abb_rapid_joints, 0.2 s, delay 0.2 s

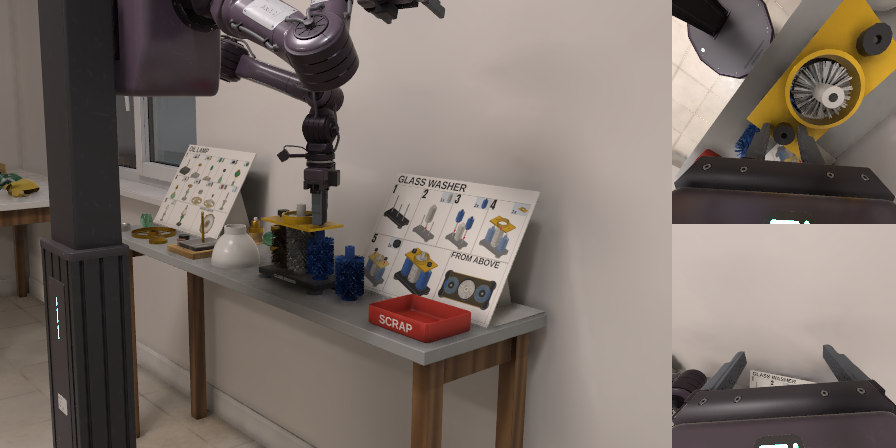R joints -12 66 51 144 -66 -16 -73, 474 -282 1357, 92 23 -32, 26 -96 5, 110. L joints 71 7 -99 75 -74 -15 103, 444 -21 911, 0 0 -100, 81 59 0, 38. Torso joints 874. Base. Camera -641 -1403 1221, 62 76 -18, 77 -63 1
T_ROB_R: MoveAbsJ [-12.0,66.1,50.5,144.2,-65.7,-15.9,-73.3], vmax, fine, tool0;
T_ROB_R: g_MoveTo 110.0;
T_ROB_L: MoveAbsJ [71.3,6.8,-99.5,74.8,-73.7,-15.0,103.2], vmax, fine, tool0;
T_ROB_L: g_MoveTo 37.9;
Set_torso [874.4];
Set_base [0.0,0.0,0.0];

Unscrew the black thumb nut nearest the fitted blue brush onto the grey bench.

T_ROB_R: MoveAbsJ [-11.8,66.4,50.6,144.1,-65.8,-15.7,-73.0], vmax, fine, tool0;
T_ROB_L: MoveAbsJ [74.3,6.8,-101.0,76.7,-73.9,-12.4,96.7], vmax, fine, tool0;
Set_torso [873.1];
